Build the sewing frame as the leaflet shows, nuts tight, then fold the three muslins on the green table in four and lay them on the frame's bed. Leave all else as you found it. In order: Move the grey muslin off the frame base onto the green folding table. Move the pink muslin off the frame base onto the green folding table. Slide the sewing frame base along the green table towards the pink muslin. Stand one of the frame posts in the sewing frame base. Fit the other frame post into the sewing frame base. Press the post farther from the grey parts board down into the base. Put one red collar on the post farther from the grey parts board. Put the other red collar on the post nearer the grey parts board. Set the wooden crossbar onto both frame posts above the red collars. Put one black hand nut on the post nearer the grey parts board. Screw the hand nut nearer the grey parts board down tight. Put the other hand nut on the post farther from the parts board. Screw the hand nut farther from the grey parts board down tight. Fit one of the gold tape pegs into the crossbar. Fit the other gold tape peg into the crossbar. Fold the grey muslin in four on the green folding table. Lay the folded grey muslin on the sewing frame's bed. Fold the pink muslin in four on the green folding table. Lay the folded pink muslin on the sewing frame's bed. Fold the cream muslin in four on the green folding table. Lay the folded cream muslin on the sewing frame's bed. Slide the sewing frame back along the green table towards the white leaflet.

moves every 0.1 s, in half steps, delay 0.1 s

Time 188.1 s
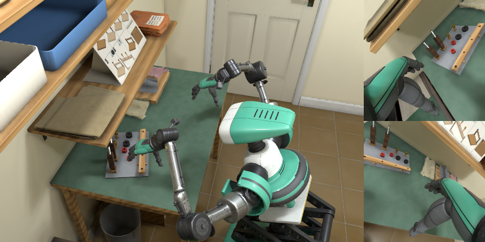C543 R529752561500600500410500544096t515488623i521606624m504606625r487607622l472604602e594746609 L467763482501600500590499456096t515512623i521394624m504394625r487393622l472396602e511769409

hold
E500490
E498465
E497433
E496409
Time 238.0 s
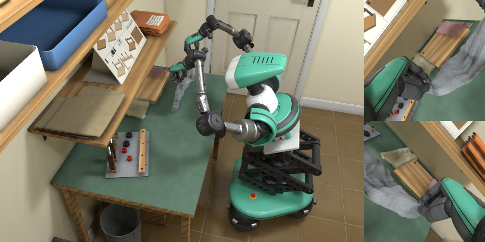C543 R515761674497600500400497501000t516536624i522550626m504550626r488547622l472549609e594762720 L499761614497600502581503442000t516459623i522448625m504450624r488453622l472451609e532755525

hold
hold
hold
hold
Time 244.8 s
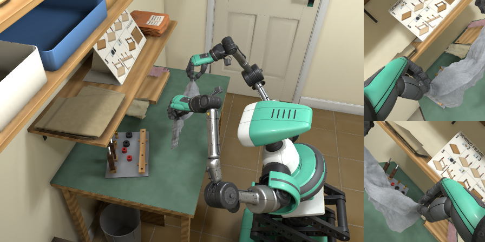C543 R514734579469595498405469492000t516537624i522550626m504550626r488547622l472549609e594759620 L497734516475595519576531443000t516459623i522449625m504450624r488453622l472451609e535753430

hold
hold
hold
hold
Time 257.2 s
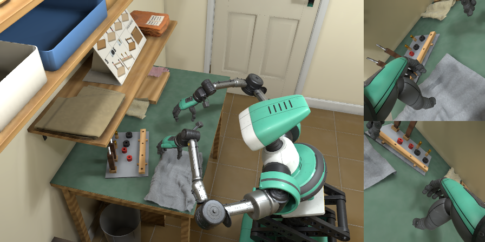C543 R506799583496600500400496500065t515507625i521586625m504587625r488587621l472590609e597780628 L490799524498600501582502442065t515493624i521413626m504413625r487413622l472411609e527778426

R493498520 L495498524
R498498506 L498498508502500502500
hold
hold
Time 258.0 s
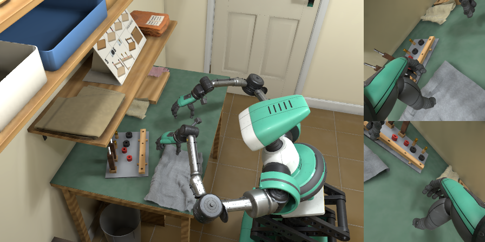C543 R504799587497600500400497500065t515507625i521586625m504587625r488587621l472590609e598780629 L489799529497600503582504442065t515493624i521413626m504413625r487413622l472411609e525778433

B506472500
B507464500
B508457500
B510450500
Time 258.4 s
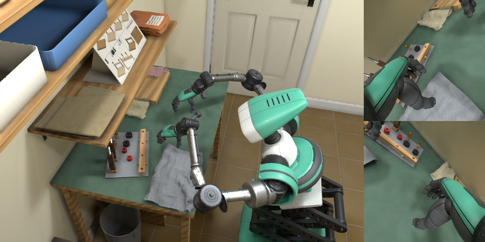C543 R505799600497600500400497500065t515507625i521586625m504587625r488587621l472590609e599780640 L489799542497600503582504442065t515493624i521413626m504413625r487413622l472411609e525778444

B511444500
B512439500
B513435500
B514432500
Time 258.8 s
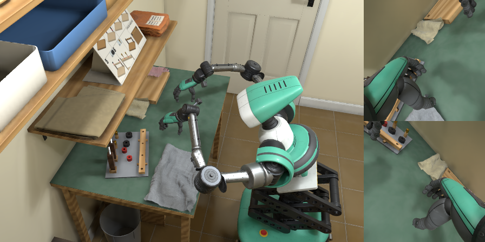C543 R507799624497600500400497500065t515507625i521586625m504587625r488587621l472590609e601780663 L491799566497600502582504442065t515493624i521413626m504413625r487413622l472411609e527778466

B514429500
B514427499
B514426499
B514427500
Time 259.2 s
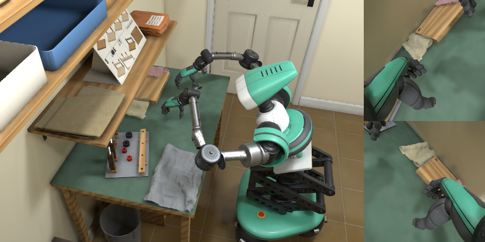C543 R509799655497600500400497500065t515507625i521586625m504587625r488587621l472590609e603780693 L493799597497600502582504442065t515493624i521413626m504413625r487413622l472411609e529778496

B514428500
B514431500
B513434500
B512438500
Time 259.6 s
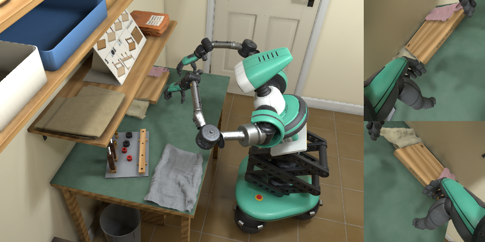C543 R511799685497600500400497500065t515507625i521586625m504587625r488587621l472590609e605780723 L495799627497600502582504442065t515493624i521413626m504413625r487413622l472411609e531778527

B511443499
B510449499
B509456500
B508463500
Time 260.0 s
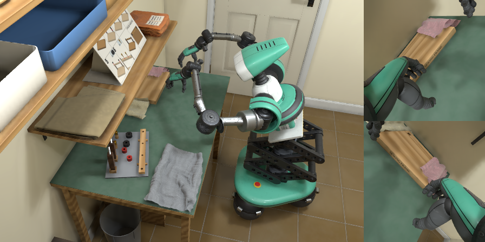C543 R513799708497600499400497501065t515507625i521586625m504587625r488587621l472590609e607780748 L497799650497600502581504442065t515493624i521413626m504413625r487413622l472411609e532778551

B506471500
B504478500
B502486500
hold
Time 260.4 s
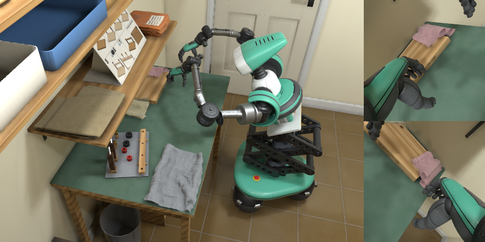C543 R513799720497600499400497501065t515507625i521586625m504587625r488587621l472590609e607780761 L497799662497600502582504442065t515493624i521413626m504413625r487413622l472411609e533778564

hold
hold
hold
hold
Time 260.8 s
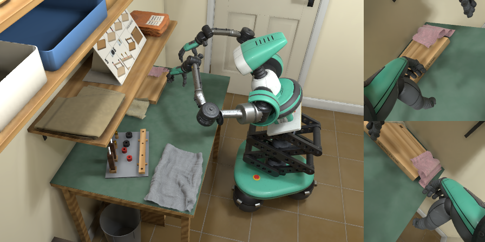C543 R513799720497600500400497501065t515507625i521586625m504587625r488587621l472590609e608780762 L497799662497600502582504442065t515493624i521413626m504413625r487413622l472411609e533778566

hold
hold
hold
E490495
E466485
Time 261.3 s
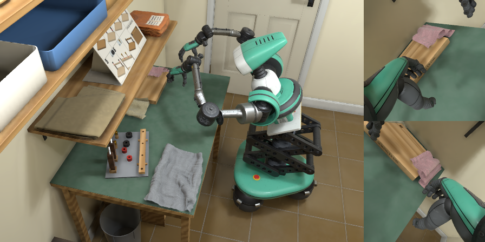C543 R513799720497600500400497501065t515507625i521586625m504587625r488587621l472590609e608780762 L497799662497600502581504442065t515493624i521413626m504413625r487413622l472411609e533778566

E438473
E422467
E430470
hold
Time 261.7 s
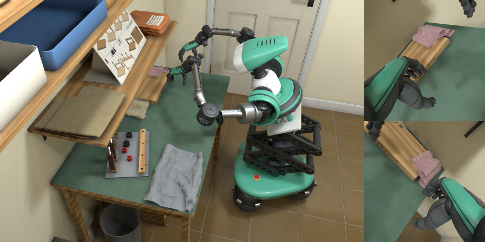C543 R513799720497600500400497501065t515507625i521586625m504587625r488587621l472590609e608780762 L497799662497600502581504442065t515493624i521413626m504413625r487413622l472411609e533778566

hold
hold
hold
hold
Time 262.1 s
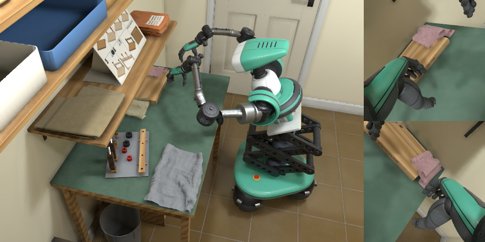C543 R513799720497600500400497501065t515507625i521586625m504587625r488587621l472590609e608780762 L497799662497600502581504442065t515493624i521413626m504413625r487413622l472411609e533778566

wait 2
B500497500
B501486500
B501471500
B502458500
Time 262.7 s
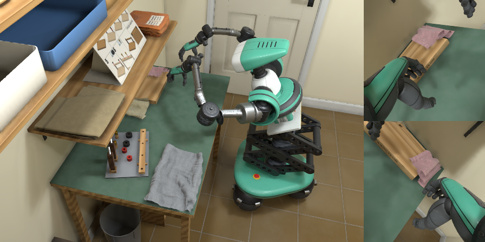C543 R514799722497600500400497501065t515507625i521586625m504587625r488587621l472590609e608780764 L498799664497600503582504442065t515493624i521413626m504413625r487413622l472411609e534778568

B502455500
B502462500
B501478500
hold
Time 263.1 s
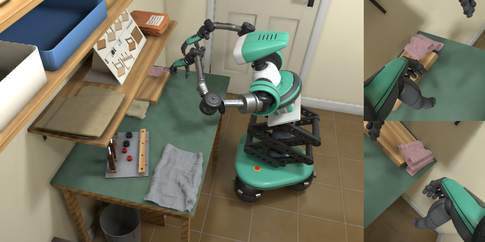C543 R518799741497600499400497501065t515507625i521586625m504587625r488587621l472590609e612780781 L502799683497600502581503442065t515493624i521413626m504413625r487413622l472411609e537778584

hold
hold
hold
hold
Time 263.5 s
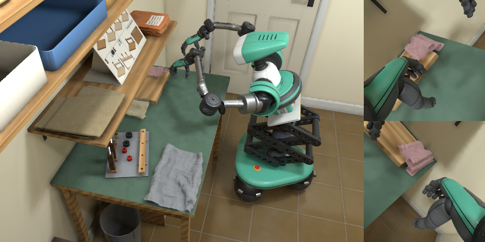C543 R518799740497600500400497501065t515507625i521586625m504587625r488587621l472590609e612780782 L502799682497600502582504442065t515493624i521413626m504413625r487413622l472411609e538778586

hold
hold
hold
L494502502
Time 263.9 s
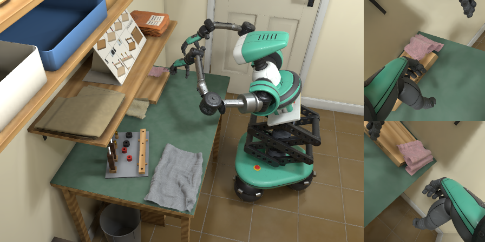C543 R518799740497600500400497501065t515507625i521586625m504587625r488587621l472590609e612780782 L502799682497600502581504442065t515493624i521413626m504413625r487413622l472411609e538778586

L486504507
L476508511500498500500
L469510513
L463510515
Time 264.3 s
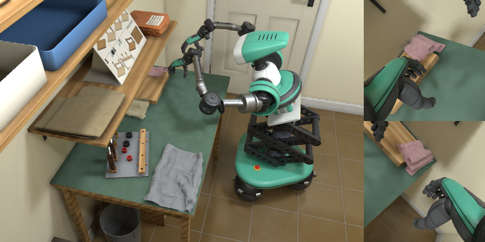C543 R518799740497600500400497501065t515507625i521586625m504587625r488587621l472590609e612780782 L498800684497600502582504443065t515493624i521413626m504413625r487413622l472411609e537778588

L460510519500498500500
L458510519
L456510520
L456510520501498502500
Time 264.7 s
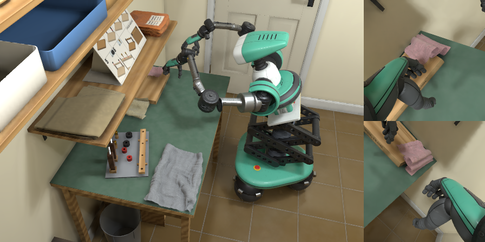C543 R518799740497600500400497501065t515507625i521586625m504587625r488587621l472590609e612780782 L490803688498600502582503444065t515493624i521413626m504413625r487413622l472411609e536779593

L458508519501496502500
L458508519e497494533
L458506519
L454504521
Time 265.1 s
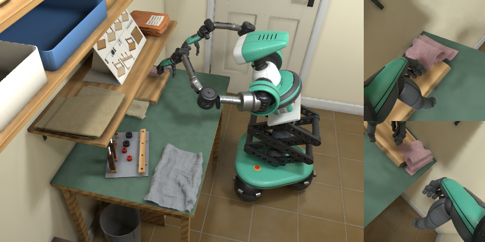C543 R518799740497600500400497501065t515507625i521586625m504587625r488587621l472590609e612780782 L481805692497600502583503445065t515493624i521413626m504413625r487413622l472411609e535780600

L453504523
L448502527
L446500528
L444498529
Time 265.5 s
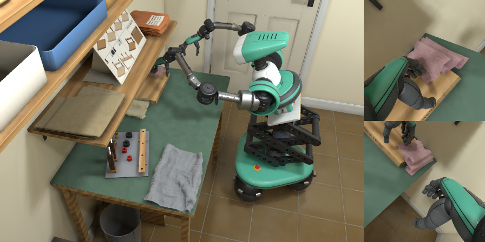C543 R518799740497600500400497501065t515507625i521586625m504587625r488587621l472590609e612780782 L471806697498600502583503445065t515493624i521413626m504413625r487413622l472411609e535779610

L448500527501498502500
L453500523
L463502520
L475502513
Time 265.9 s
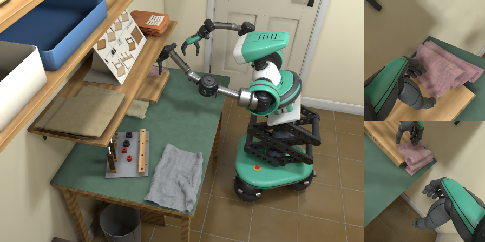C543 R518799740497600500400497501065t515507625i521586625m504587625r488587621l472590609e612780782 L460806702498600502584503445065t515493624i521413626m504413625r487413622l472411609e537779625

L486504507
L492510503
L498514501
L500512500
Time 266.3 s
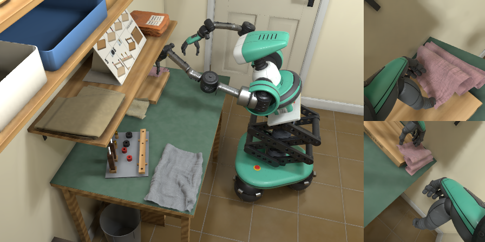C543 R518799740497600500400497501065t515507625i521586625m504587625r488587621l472590609e612780782 L458808704497600502584504445065t515493624i521413626m504413625r487413622l472411609e539778632

hold
hold
hold
L500502500
L500508500
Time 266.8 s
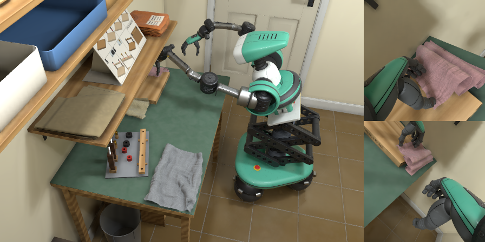C543 R518799740497600500400497501065t515507625i521586625m504587625r488587621l472590609e612780782 L458809704497600502584504445065t515493624i521413626m504413625r487413622l472411609e539779632

L500510500
L500510500
L502508499
L502510499
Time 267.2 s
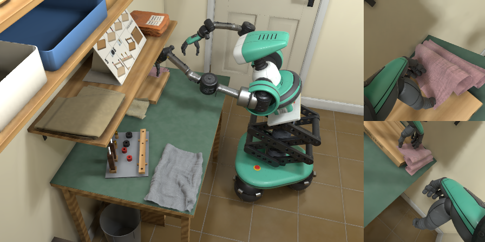C543 R518799740497600500400497501065t515507625i521586625m504587625r488587621l472590609e612780782 L457812704497600502584504445065t515493624i521413626m504413625r487413622l472411609e539780631

hold
hold
hold
Lt500502501
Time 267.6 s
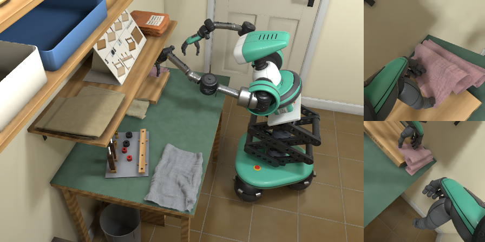C543 R518799740497600500400497501065t515507625i521586625m504587625r488587621l472590609e612780782 L458812704497600502584504445064t515492624i521413626m504413625r487413622l472411609e538781631

Lt500497500i500502500m500503500r500503500l500503500
Lt500491500i500508500m500508500r500509500l500509500
Lt501489500i500511500m500512500r500512500l500512500
Lt501488500i500511500m500512500r500512500l500511500
Lt501489500i500512500m500512500r500512500l500512500
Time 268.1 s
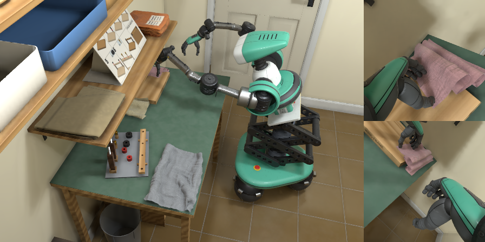C543 R518799740497600500400497501065t515507625i521586625m504587625r488587621l472590609e612780782 L458812704498600502584503445054t514489624i521420626m504420625r487421622l472420609e538781631

Lt501489500i500508500m500510500r500505500l500505500
Lt501489500i500506500m500505500r500505500l500505500
Lt501488500i500504500m500503500r500503500
Lt501496499i500504499r500507500l500507500
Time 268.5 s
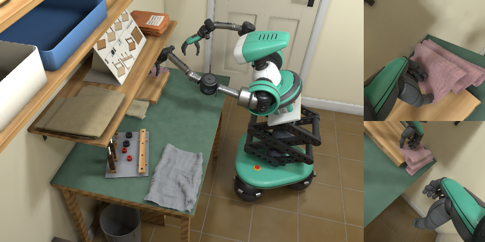C543 R518799740497600500400497501065t515507625i521586625m504587625r488587621l472590609e612780782 L458812704498600502584503445036t514483625i521431626m504433625r487431622l472429609e538781631

Lt501491498i500507499m500504499r500509500l500509500
Lt501488497i500508498m500506499r500508500l500508500
hold
hold
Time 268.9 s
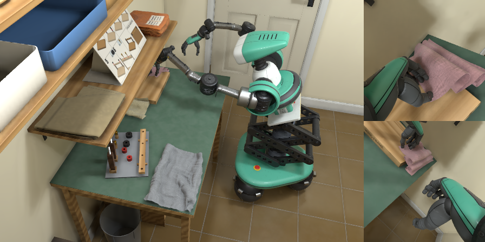C543 R518799740497600500400497501065t515507625i521586625m504587625r488587621l472590609e612780782 L458812704498600502584503445024t515477624i521439625m504437625r487440622l472438609e538781631

Lt501495499i500502500m500502500r500502500l500502500
Lt501496500i500502500
Lt500498500r500502500l500502500
Lt500500501i500501501r500502500l500502500
Lt500501501i500500501m500501501r500502500l500503500
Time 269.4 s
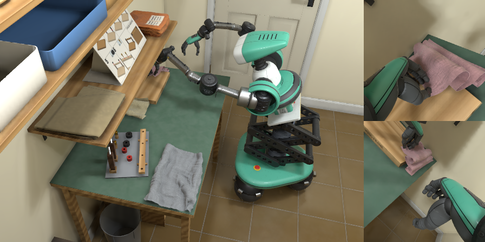C543 R518799740497600500400497501065t515507625i521586625m504587625r488587621l472590609e612780782 L458812704497600502584504445012t515469623i521443624m504441624r487444622l472442609e538781631

Lt500502501r500502500
Lm500502500r500503500l501503500
Lt500501501m500502500
hold
Li500501500r500501500l500501500
Lm500501500r500501500l500501500
Lr500502500
Li500501500m500501500l500501500
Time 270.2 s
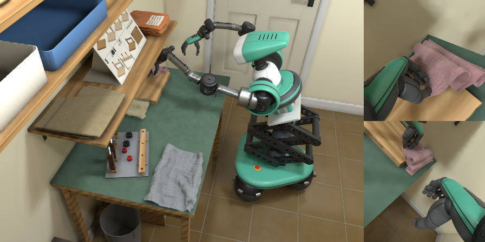C543 R518799740497600500400497501065t515507625i521586625m504587625r488587621l472590609e612780782 L458812704497600502584504445010t515469624i521444625m504443625r487448622l473446609e538781631

Ll500501500
Lm500501500
Ll500501500
Lt500499500i500502500m500501500r500501500
Lt500493498i500505499m500503499
Lt501485495i500509497m500505498l500501500
L497504499t502480493i499510496m500506497
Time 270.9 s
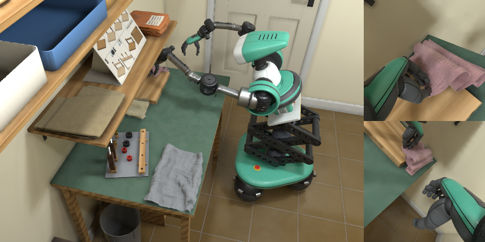C543 R518799740497600500400497501065t515507625i521586625m504587625r488587621l472590609e612780782 L458812704497600502584504445005t515467623i521448624m504446625r487450622l472448609e538781631

Lr500501500l500501500
Lm500504499
Lt501488496i500507498r500502500l500501500
Li500508497m500504499l500502500
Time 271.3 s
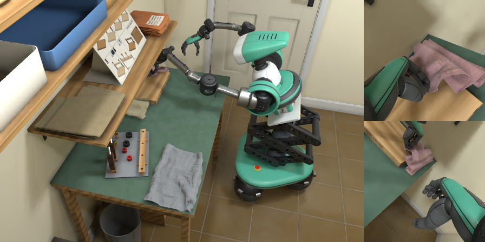C543 R518799740497600500400497501065t515507625i521586625m504587625r488587621l472590609e612780782 L457812704497600502584504445000t516458621i520450624m504449624r487451622l472449609e538781631

Li500509497
Lt502488496i499510497m501505499r500501500
hold
Lt502487495i498510496
Lt502486495i498511496m500506498
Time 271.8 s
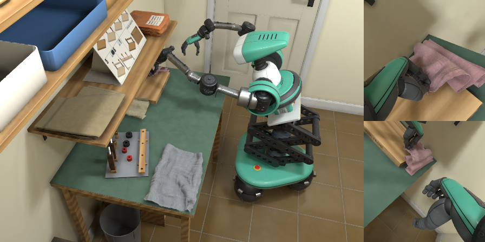C543 R518799740497600500400497501065t515507625i521586625m504587625r488587621l472590609e612780782 L457812704497600502584504446000t516458622i522451625m505450625r487453622l472451609e538781631

hold
Li499512495
Lt502485494i499513494m500506497
hold
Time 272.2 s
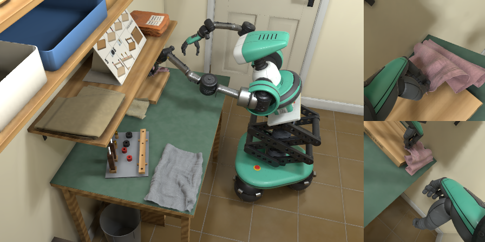C543 R518799740497600500400497501065t515507625i521586625m504587625r488587621l472590609e612780782 L457812704497600502584504445000t515458622i520451625m504452625r487453622l472451609e538781631

hold
R497500499 L501496497i503513495
R494502496 L501488497
R493504492 L502478495
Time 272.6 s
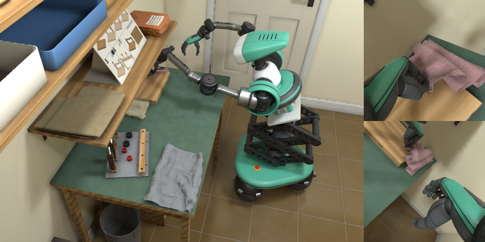C543 R518799740497600500400497501065t515507625i521586625m504587625r488587621l472590609e612780782 L458812704497600502584504445000t513458622i518450625m504454624r487453622l472451609e538781630

R492504490 L504472492t503486494i498513494
R490504489500502500500 L503474484t502485494i497513494m501504499
R485506488 L503482478
R484506486 L501490468t503485494i500515494
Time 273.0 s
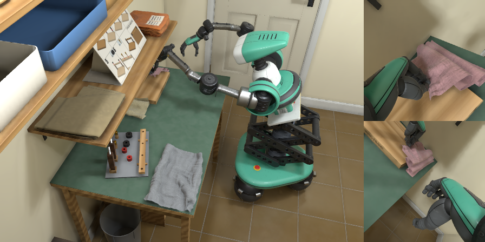C543 R516800738497600500400497501065t515507625i521586625m504587625r488587621l472590609e610780781 L458807702497600502584504445000t514456622i520450626m504454624r487453622l472451609e538779629

R485506488 L501492461e489496451
R487506488500502500500 L501492457i500512495m500501498r500496500l500496500
R487506488 L503492454
R487506488 L501498457i499511495
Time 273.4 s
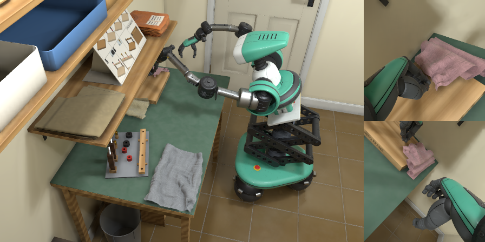C543 R513801736497600500400497502065t515507625i521586625m504587625r488587621l472590609e606780780 L458805695497600502584504446000t514457622i521450625m504454625r487452622l472450609e536778619

L499500473t502490497i499507497m500500499
Lt501501500i499503499m500498501
L503498501t500504501i500502499m500498501
hold
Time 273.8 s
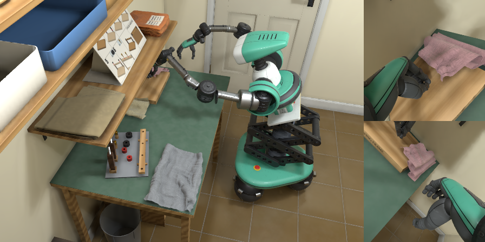C543 R511802734497600500400497502065t515507625i521586625m504587625r488587621l472590609e604780779 L458805689497600502584504446000t515455622i522448626m504452624r487449622l472447609e535779613

Lm500499500
Lt500501500
Lt500509502i501493502m500491502r500492502l498493502
L501498502t499529504i501477504m499476504r499477504l497475502
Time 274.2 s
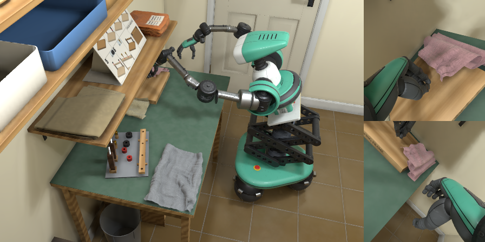C543 R511802734497600500400497502065t515507625i521586625m504587625r488587621l472590609e605780779 L458805689497600502584504446000t514459623i522449625m504451625r487449622l472447609e535779613

Lt500544502i501456502m500459502r499458501l498462498
L499498504t500539499i499463499m501460498r500459498l501466495
L499498504500498500500m501474497r501473496
L500498506t501509498i499488497m501487497l503490496
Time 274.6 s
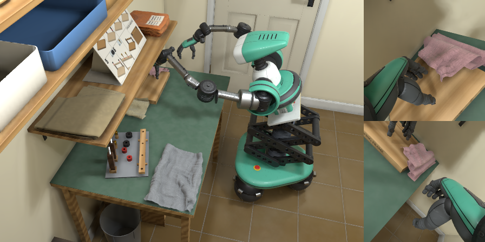C543 R511802735497600500400497502065t515507625i521586625m504587625r488587621l472590609e605780779 L458805690497600502584504445070t514498626i523411628m503413628r486411624l470412609e535779614

L499498504i499494498m500495499l502494498
L499498504500498500500
L499498504l500498499
L500498506
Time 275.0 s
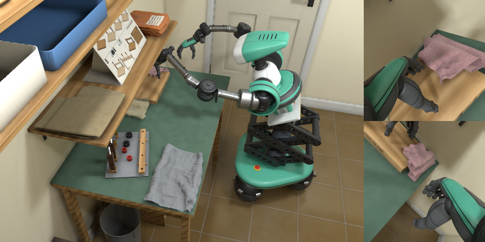C543 R511802735497600500400497502065t515507625i521586625m504587625r488587621l472590609e605780779 L458805691497600502584504447091t515507624i521400625m504400625r487400622l472401605e535779615

L500498506500498500500
L500498506
L499498504
L498498505
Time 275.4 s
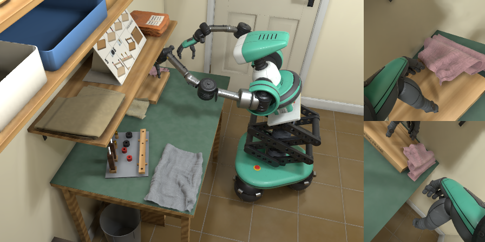C543 R511802735497600500400497502065t515507625i521586625m504587625r488587621l472590609e605780779 L458805692497600502585503448092t515507624i521400625m504400625r487400622l472401605e535779617

L498498505500498500500
L500498506
L500498506
L499498504500498500500
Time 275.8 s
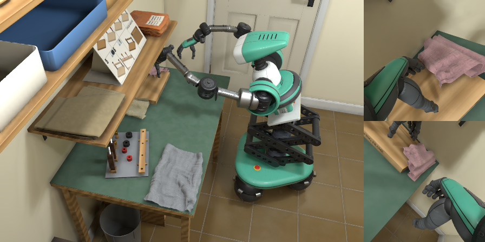C543 R511802735497600500400497502065t515507625i521586625m504587625r488587621l472590609e605780779 L457805693497600502586503448092t515507624i521400625m504400625r487400622l472401605e536778619

L499498504
L499498504
L500496506501498502500
L500496506
